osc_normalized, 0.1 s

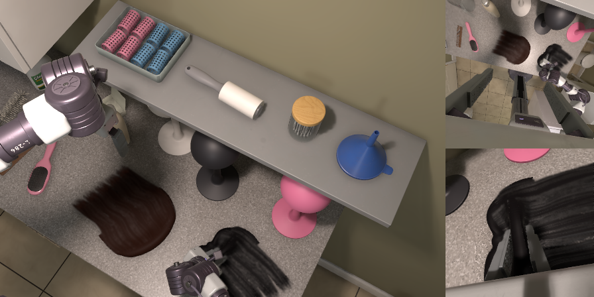R 512 -120 17, 65 -20 -74, -30 -96 -1, 24. L 491 155 603, 0 0 -100, 0 -100 0, 104. Camera 242 -297 1473, 37 22 -90, 50 -87 -1

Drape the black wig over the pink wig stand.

[-0.001, 0.000, 0.002, -0.006, 0.001, -0.002, 0.70, 0.000, 0.000, 0.000, 0.000, 0.000, 0.000, -1.00]
